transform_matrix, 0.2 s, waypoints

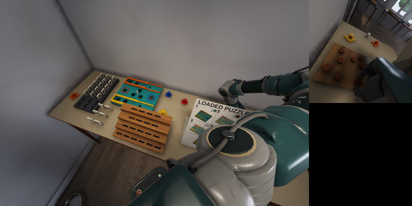R 131 -651 69, 3 -8 -100, -94 -34 0, 10, tips 15 29 124, 15 64 125, 6 45 64, -10 42 57, -22 42 52. Base. Head -35 54. Camera 110 -48 691, 48 -33 -82, -57 -82 0
matrix: 0.342 -0.939 0.031 0.131 -0.935 -0.344 -0.083 -0.651 0.089 0.000 -0.996 0.069; gripper: 0.010; thumb: 0.015 0.029 0.124; index: 0.015 0.064 0.125; middle: 0.006 0.045 0.064; ring: -0.010 0.042 0.057; little: -0.022 0.042 0.052
base: 0.000 0.000 0.000
head: -0.602 0.950

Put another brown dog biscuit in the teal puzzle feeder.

matrix: 0.492 -0.870 0.044 0.168 -0.866 -0.494 -0.076 -0.627 0.088 -0.001 -0.996 0.093; gripper: 0.000; thumb: 0.016 0.035 0.123; index: 0.016 0.057 0.123; middle: 0.006 0.044 0.065; ring: -0.010 0.043 0.057; little: -0.021 0.041 0.052
head: -0.600 0.951
